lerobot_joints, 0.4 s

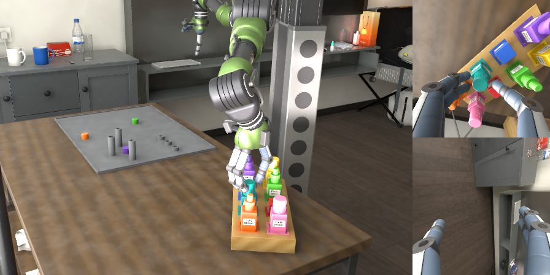R joints 66 -17 125 0 -109 0, 225 -539 226, 26 -58 -77, 31 -71 63, 126, tips 0 -75 146, 12 74 147, -12 74 147. L joints 71 35 40 -24 -106 -39, 207 725 112, 1 1 -100, -84 -54 -1, 38, tips 0 28 145, 12 -27 147, -12 -27 146. Torso joints 781. Base. Camera 430 1627 574, -12 -92 -36, -99 12 2
{"right_j1.pos": 65.8, "right_j2.pos": -17.1, "right_j3.pos": 125.0, "right_j4.pos": 0.2, "right_j5.pos": -108.6, "right_j6.pos": 0.2, "right_grip.pos": 100, "right_thumb_x.pos": 0.0, "right_thumb_y.pos": -74.8, "right_thumb_z.pos": 145.6, "right_index_x.pos": 11.5, "right_index_y.pos": 73.6, "right_index_z.pos": 146.7, "right_middle_x.pos": -11.5, "right_middle_y.pos": 73.6, "right_middle_z.pos": 146.7, "left_j1.pos": 71.2, "left_j2.pos": 35.2, "left_j3.pos": 40.3, "left_j4.pos": -24.4, "left_j5.pos": -106.5, "left_j6.pos": -39.1, "left_grip.pos": 30, "left_thumb_x.pos": 0.0, "left_thumb_y.pos": 28.1, "left_thumb_z.pos": 145.4, "left_index_x.pos": 11.5, "left_index_y.pos": -27.1, "left_index_z.pos": 147.1, "left_middle_x.pos": -11.5, "left_middle_y.pos": -26.8, "left_middle_z.pos": 146.3, "t1.pos": 781.0, "forward.pos": 0.0, "left.pos": 0.0, "turn_left.pos": 0.0}

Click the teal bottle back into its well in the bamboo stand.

{"right_j1.pos": 65.8, "right_j2.pos": -17.1, "right_j3.pos": 125.0, "right_j4.pos": 0.2, "right_j5.pos": -108.6, "right_j6.pos": 0.2, "right_grip.pos": 100, "right_thumb_x.pos": 0.0, "right_thumb_y.pos": -74.8, "right_thumb_z.pos": 145.6, "right_index_x.pos": 11.5, "right_index_y.pos": 73.6, "right_index_z.pos": 146.8, "right_middle_x.pos": -11.5, "right_middle_y.pos": 73.6, "right_middle_z.pos": 146.8, "left_j1.pos": 71.2, "left_j2.pos": 35.4, "left_j3.pos": 40.1, "left_j4.pos": -24.4, "left_j5.pos": -106.3, "left_j6.pos": -39.3, "left_grip.pos": 25, "left_thumb_x.pos": 0.0, "left_thumb_y.pos": 23.6, "left_thumb_z.pos": 145.4, "left_index_x.pos": 11.5, "left_index_y.pos": -21.1, "left_index_z.pos": 146.1, "left_middle_x.pos": -11.5, "left_middle_y.pos": -22.8, "left_middle_z.pos": 146.3, "t1.pos": 781.0, "forward.pos": -0.1, "left.pos": 0.0, "turn_left.pos": 0.0}
